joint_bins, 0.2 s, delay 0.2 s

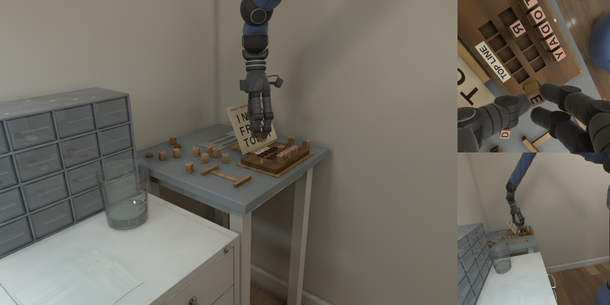R joints 29 128 -99 94 -26 41 -12, 11 -955 104, 5 21 -98, 11 97 22, 4, tips 0 -15 176, 15 16 178, -15 7 175. Torso joints 676. Base. Camera 445 -89 409, -34 -87 -36, -93 37 -1

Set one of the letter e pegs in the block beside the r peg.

130 126 122 126 131 127 125 0 128 125 129 128 129 129 128 130 129 128 128 128 128
